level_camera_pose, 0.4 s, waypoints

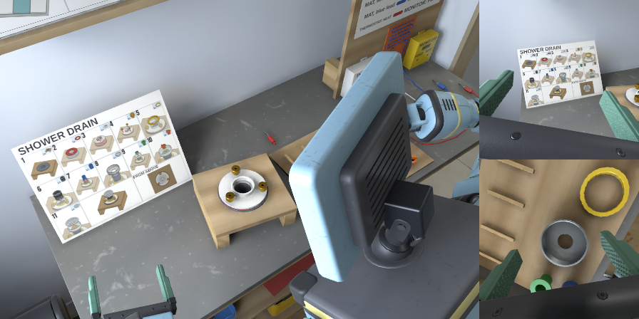R 365 938 830, -4 95 30, 91 16 -37, 100. L -211 730 343, -36 7 93, 90 29 33, 110. Base. Camera 1910, -1 76 65, 100 1 0
R591735457496595530591516463100 L447682336464507593590529533110 B500500500

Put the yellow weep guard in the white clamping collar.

R613753465511593534595501468100
